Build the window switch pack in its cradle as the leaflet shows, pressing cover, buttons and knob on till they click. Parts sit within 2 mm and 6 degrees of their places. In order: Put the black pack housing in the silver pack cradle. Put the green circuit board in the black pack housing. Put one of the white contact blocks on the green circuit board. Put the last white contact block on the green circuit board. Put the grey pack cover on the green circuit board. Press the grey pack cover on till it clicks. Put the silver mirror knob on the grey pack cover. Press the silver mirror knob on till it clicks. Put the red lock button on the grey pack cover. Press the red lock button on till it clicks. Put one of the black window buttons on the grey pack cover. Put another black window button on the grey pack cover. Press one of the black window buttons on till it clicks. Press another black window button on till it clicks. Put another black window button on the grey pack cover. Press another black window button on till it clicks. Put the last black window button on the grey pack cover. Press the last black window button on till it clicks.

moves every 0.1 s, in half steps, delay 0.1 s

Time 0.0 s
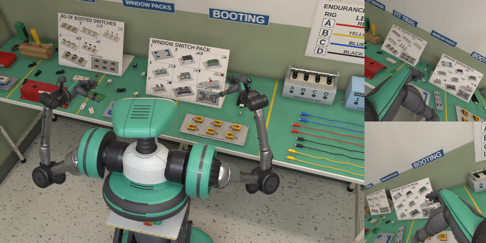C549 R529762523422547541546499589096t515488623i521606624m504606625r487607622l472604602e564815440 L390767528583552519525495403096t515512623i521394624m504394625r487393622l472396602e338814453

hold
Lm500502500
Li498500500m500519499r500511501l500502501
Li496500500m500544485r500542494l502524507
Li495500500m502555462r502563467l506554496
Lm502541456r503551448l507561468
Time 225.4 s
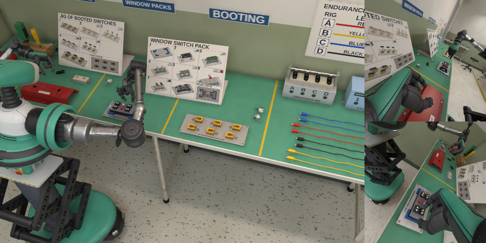C549 R417805555508598484411514544017t515525624i515570625m507543574r490540566l478539559e434778478 L303801607536557427410500456017t515476624i515431625m506457574r490460566l479461560e214801570

R505484516477526517500
R505488516477524517500
R505492516479524518500
R507492517481526519500
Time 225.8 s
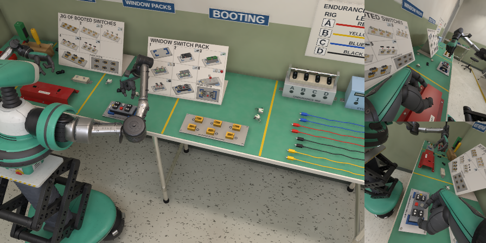C549 R417802558491594468419511557016t515525624i515570625m507543574r490540566l478539559e434781485 L303801607536557427410500456017t515476624i515431625m506457574r490460566l479461560e214801570

R507494517482526522500e499502520
R505496516482526522500
R506498514483526523500
R506500514485524524500
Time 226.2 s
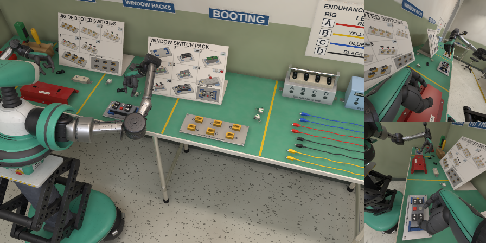C549 R417800561470586460429508570016t515525624i515570625m507543574r490540566l478539559e434782489 L303801607536557427410500456017t515476624i515431625m506457574r490460566l479461560e214801570

R506502514485524524500
R506502514485526524500
R506504514487526525500
R506504514490524524500
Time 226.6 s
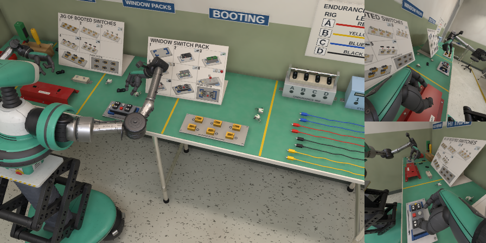C549 R418800564448574459442504581016t515525624i515570625m507543574r490540566l478539559e433784490 L303801607536557427410500456017t515476624i515431625m506457574r490460566l479461560e214801570

R506504514491524525500
R506504514492522523500
R504504514494518520500
R503504511495514513500
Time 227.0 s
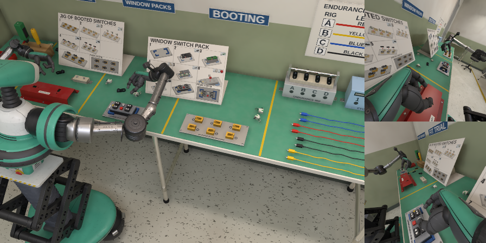C549 R419801568430561464455501589016t515525624i515570625m507543574r490540566l478539559e433786489 L303801607536557427410500456017t515476624i515431625m506457574r490460566l479461560e214801570

R502502505498508508500
hold
hold
hold
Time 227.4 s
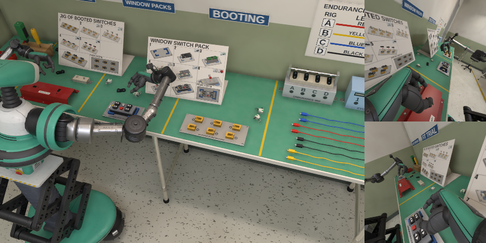C549 R419801569425557467460500592016t515525624i515570625m507543574r490540566l478539559e433786488 L303801607536557427410500456017t515476624i515431625m506457574r490460566l479461560e214801570

hold
hold
hold
hold
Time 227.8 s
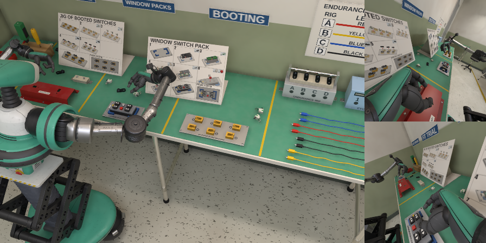C549 R419801569425557467460500591016t515525624i515570625m507543574r490540566l478539559e433786488 L303801607536557427410500456017t515476624i515431625m506457574r490460566l479461560e214801570

hold
hold
hold
hold
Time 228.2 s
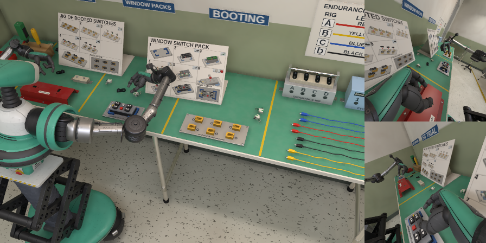C549 R419801569425557467460500591016t515525624i515570625m507543574r490540566l478539559e433786488 L303801607536557427410500456017t515476624i515431625m506457574r490460566l479461560e214801570

done
